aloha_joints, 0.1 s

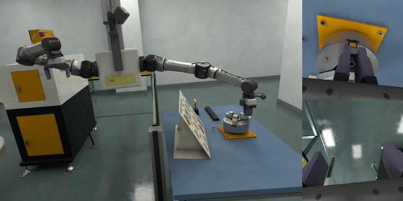R joints 145 67 -119 124 -61 98 -126, 364 -324 463, 0 0 -100, 0 -100 0, 94. L joints 65 68 -80 36 96 -75 50, 439 772 124, 0 0 -100, 99 -11 0, 12. Torso joints 405. Base. Camera 1543 85 628, -95 8 -30, 11 99 -9
[1.141, 1.194, -1.403, 0.637, 1.667, -1.307, 0.879, 0.13, 2.526, 1.161, -2.072, 2.159, -1.064, 1.707, -2.203, 1.00, 0.405, 0.000, 0.000, 0.000]

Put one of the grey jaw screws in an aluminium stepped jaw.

[1.139, 1.195, -1.403, 0.642, 1.669, -1.305, 0.882, 0.31, 2.527, 1.161, -2.072, 2.158, -1.064, 1.707, -2.204, 1.00, 0.405, 0.000, 0.000, 0.000]
